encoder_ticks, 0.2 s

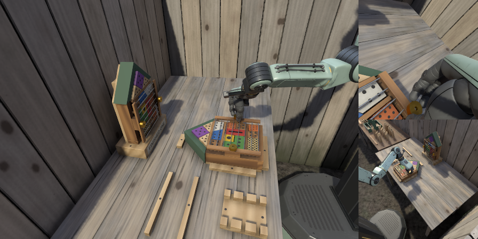R joints -17 16 84 -37 -103 90, 586 24 113, -1 0 -100, 17 -99 0, 22, tips 20 35 148, 31 75 149, 7 76 150, -14 51 67. Torso joints 831. Base. Camera 698 751 637, 15 -79 -59, -99 -11 -10
1856,2228,3000,1622,882,3068,22,20,35,148,31,75,149,7,76,150,-14,51,67,831,0,0,2048

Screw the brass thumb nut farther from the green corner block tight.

1870,2157,3102,1641,1004,2850,24,19,33,148,31,77,149,7,78,150,-14,51,68,831,0,0,2048
